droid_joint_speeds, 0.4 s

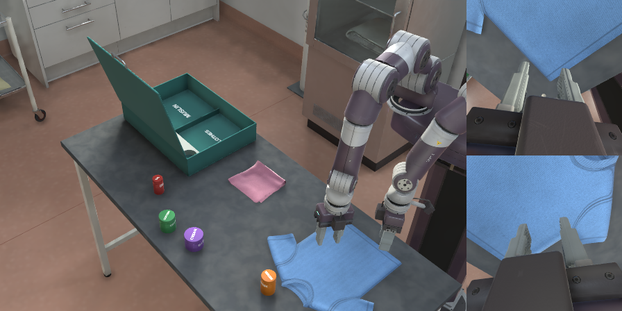R joints 1 45 33 92 -14 5 -39, 433 -202 105, 8 -2 -100, 77 -63 7, 42. L joints -47 28 70 61 -22 17 4, 340 -73 106, 15 1 -99, -89 -43 -14, 42. Torso joints 878. Base. Camera 1388 226 1317, -58 -47 -66, -63 78 0

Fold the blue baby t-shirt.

[0.12, 0.31, -0.30, -0.23, 0.43, 0.32, 0.10, 0.55, -0.09, 0.17, -0.13, -0.07, 0.44, 0.06, 0.22, 0.56, 0.000, 0.000, 0.000, 0.000]
